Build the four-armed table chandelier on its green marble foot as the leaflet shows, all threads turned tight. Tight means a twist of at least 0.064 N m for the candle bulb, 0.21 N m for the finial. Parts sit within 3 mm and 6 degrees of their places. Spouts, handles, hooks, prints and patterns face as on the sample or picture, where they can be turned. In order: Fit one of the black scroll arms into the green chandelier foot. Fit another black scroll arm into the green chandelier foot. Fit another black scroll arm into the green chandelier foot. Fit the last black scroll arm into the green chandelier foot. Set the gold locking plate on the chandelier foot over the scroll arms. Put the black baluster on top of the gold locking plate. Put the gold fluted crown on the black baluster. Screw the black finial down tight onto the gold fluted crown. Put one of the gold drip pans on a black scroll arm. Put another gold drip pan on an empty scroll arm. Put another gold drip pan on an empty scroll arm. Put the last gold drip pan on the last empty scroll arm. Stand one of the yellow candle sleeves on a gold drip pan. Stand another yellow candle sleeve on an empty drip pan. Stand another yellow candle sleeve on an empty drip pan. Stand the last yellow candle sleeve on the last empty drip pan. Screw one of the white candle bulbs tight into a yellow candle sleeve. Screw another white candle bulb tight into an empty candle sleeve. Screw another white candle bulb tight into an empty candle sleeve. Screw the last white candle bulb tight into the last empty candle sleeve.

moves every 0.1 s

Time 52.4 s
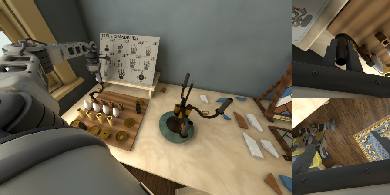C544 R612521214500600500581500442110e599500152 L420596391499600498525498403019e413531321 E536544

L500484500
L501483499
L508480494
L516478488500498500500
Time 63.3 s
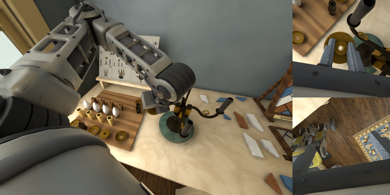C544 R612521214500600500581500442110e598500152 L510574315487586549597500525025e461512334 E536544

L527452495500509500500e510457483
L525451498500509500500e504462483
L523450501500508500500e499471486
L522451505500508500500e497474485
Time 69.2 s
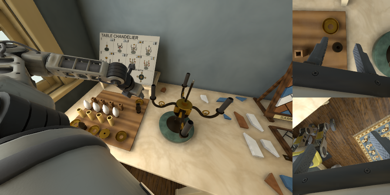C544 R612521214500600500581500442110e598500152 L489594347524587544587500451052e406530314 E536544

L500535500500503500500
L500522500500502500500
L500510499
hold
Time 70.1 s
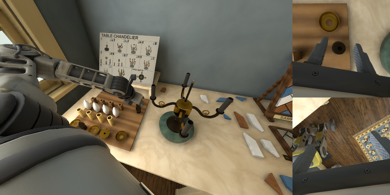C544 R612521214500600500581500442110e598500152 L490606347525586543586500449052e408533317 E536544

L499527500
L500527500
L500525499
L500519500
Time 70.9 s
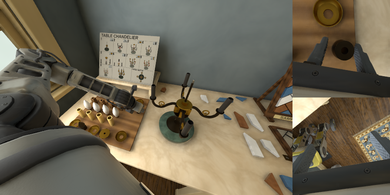C544 R612521214500600500581500442110e598500152 L490621347525586543586500449052e414536321 E536544

hold
L500499500500500500460
L500500500500500500460
L500500500500500500465
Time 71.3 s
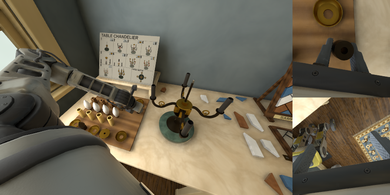C544 R612521214500600500581500442110e598500152 L490621347525587543586500449033e414536321 E536544

hold
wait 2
L500492500
L500482500
L501467500
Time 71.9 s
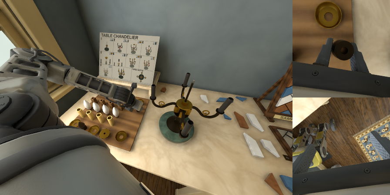C544 R612521214500600500581500442110e598500152 L490617347525587543586500449033e412535320 E536544

L501455499
L502449498
L503448498
L505448498
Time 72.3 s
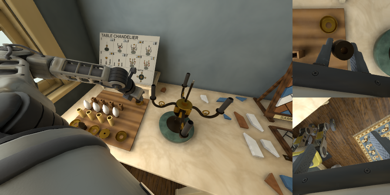C544 R612521214500600500581500442110e598499152 L491593346525587543586500449033e406532315 E536544

L507449497
L509449495
L512450494
L517452491
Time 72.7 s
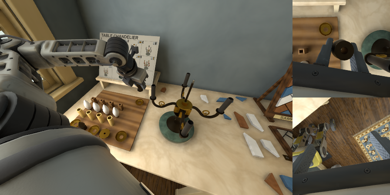C544 R612521214500600500581500442110e598499152 L495571344525587543586500449033e408528317 E536544

L522454489e524478517
L527457487e530472518
L530460485
L533463484
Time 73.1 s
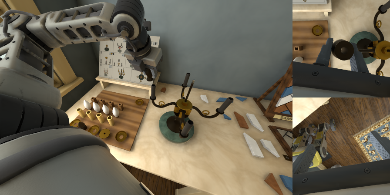C544 R612521214500600500581500442110e598499152 L507552338525587543586500449033e421517325 E536544

L535464485
L536465485
L537468484
L540474483
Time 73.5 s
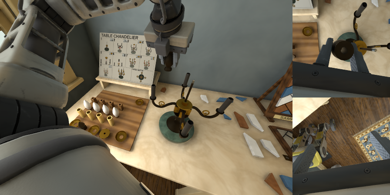C544 R612521214500600500581500442110e598499152 L524537331525587543586500449033e440505329 E536544

L543481482e547476497
L544494481e546482496
L540507482e542491497
L526514488e527499499
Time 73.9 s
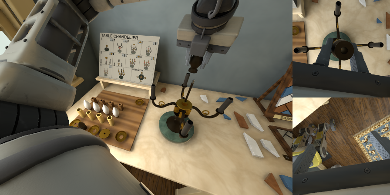C544 R612521214500600500581500442110e598500152 L542537323525587543586501449033e461497328 E536544

L511514494e512503501
L502509498e502502501
L500503500e499501501
hold
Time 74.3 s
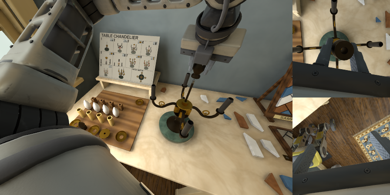C544 R612521214500600500581500442110e598500152 L544540323525587543586500449033e464498328 E536544

hold
L499505500
L499510500
L500511500
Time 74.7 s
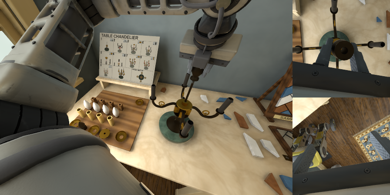C544 R612521214500600500581500442110e598500152 L543543323525586543586500449033e464499329 E536544

L500510499
L500515499
L500521500
L500525500
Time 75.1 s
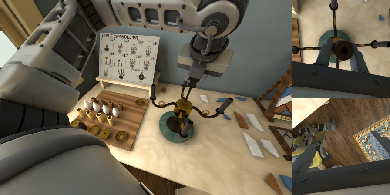C544 R612521214500600500581500442110e598500152 L544551323525587543586500449033e465502330 E536544

L499526500
L499527500
L500527500
L500525499e503509503
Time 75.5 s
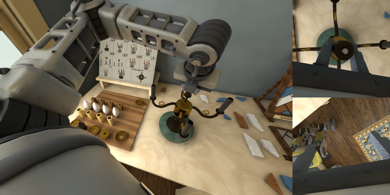C544 R612521214500600500581500442110e598500152 L543564323525587543586500449033e466508332 E536544

L500522499e503507502
L500517500
L500511500
hold
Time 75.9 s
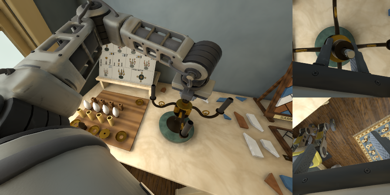C544 R612521214500600500581500442110e598500152 L544570323525586543586500449033e467511333 E536544

hold
L500501499500500500519
hold
hold
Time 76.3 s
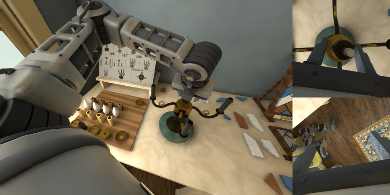C544 R612521214500600500581500442110e598500152 L544570323525586543586500449052e467511333 E536544

hold
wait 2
L500493501500500500517
L500485501
L500479500
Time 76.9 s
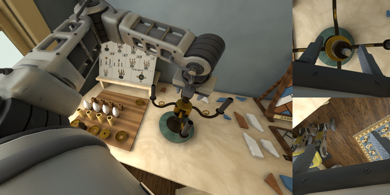C544 R612521214500600500581500442110e598500152 L544566323525586543586500449069e467510333 E536544

L499476499
L498473499
L493472497500499500500
L477476490498496501500e484486496
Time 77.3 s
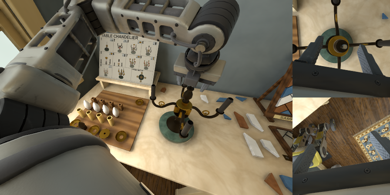C544 R612521214500600500581500442110e598500152 L541554321525587543587500450069e464505331 E536544

L461485484495493503500e475489497
L452501486493490504500e469497499
L449515490491488504500e466509502
L450526498490486504500e463517503
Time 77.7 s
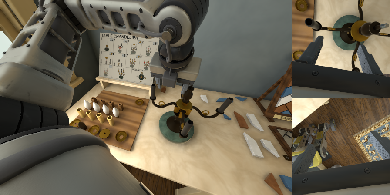C544 R612521214500600500581500442110e598500152 L523555316516591538593500462069e451504331 E536544

L453532504489485504500
L457534507489485504500
L460534508489485503500
L462534507489485502500
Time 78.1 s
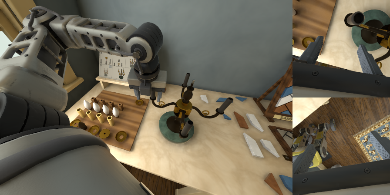C544 R612521214500600500581500442110e598500152 L501571319504597522599499487069e433515330 E536544

L463533505489485502500
L463531502489485501500
L463530499489485500500
L462530495489485500500
